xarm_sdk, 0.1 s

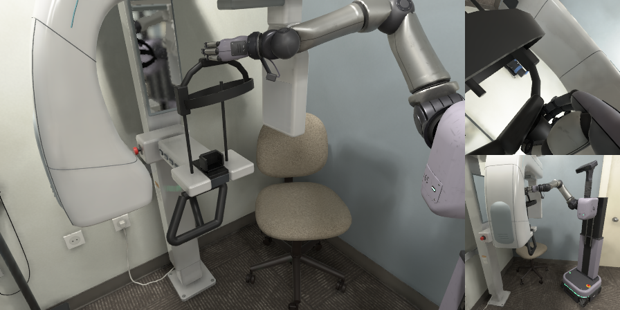R 635 -218 1360, 70 -71 -8, 72 70 1, 37, tips 12 15 104, 16 64 105, 3 65 105, -10 58 102. Camera 405 608 1483, 21 -87 -46, -98 -21 -5
arm.set_servo_cartesian([634.6, -217.7, 1359.8, 174.3, 85.1, 128.5])
arm.set_gripper_position(386)
arm.move_thumb(11.6, 15.4, 104.4)
arm.move_index(16.0, 64.2, 105.3)
arm.move_middle(2.7, 64.9, 105.1)
arm.move_ring(-10.0, 57.5, 102.1)

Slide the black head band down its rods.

arm.set_servo_cartesian([636.2, -217.8, 1359.2, 178.0, 84.7, 123.3])
arm.set_gripper_position(227)
arm.move_thumb(14.3, 27.6, 102.4)
arm.move_index(17.5, 57.0, 104.4)
arm.move_middle(3.6, 60.0, 104.1)
